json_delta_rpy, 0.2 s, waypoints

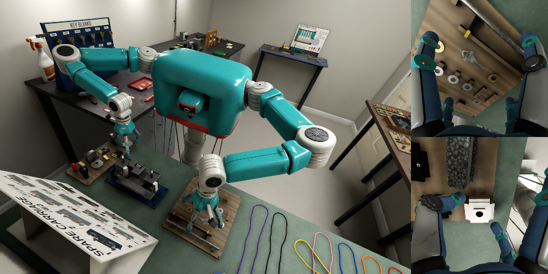R 301 -215 31, 0 0 -100, -70 71 0, 54, tips 0 -34 123, 97 0 108, 0 33 123, -97 0 108. L 462 248 69, 0 0 -100, 99 -14 0, 126, tips 0 73 123, 73 0 123, 0 -73 123, -73 0 123. Base. Camera 777 318 661, -73 -24 -64, -41 90 14

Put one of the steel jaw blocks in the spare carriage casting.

{"right": {"position": {"x": 0.7, "y": -0.3, "z": -8.0}, "rotation": {"roll": 0.1, "pitch": 0.1, "yaw": 0.4}, "grip": 0.42, "thumb": {"thumb_x": 0.0, "thumb_y": 3.0, "thumb_z": 0.0}, "index": {"index_x": 0.1, "index_y": 0.0, "index_z": 0.4}, "middle": {"middle_x": 0.0, "middle_y": -2.3, "middle_z": 0.0}, "ring": {"ring_x": -0.1, "ring_y": 0.0, "ring_z": 0.4}}, "left": {"position": {"x": 0.2, "y": 0.6, "z": 0.0}, "rotation": {"roll": 0.1, "pitch": -0.2, "yaw": -0.4}}, "base": {"forward": 0.0, "left": 0.1, "turn_left": -0.1}}
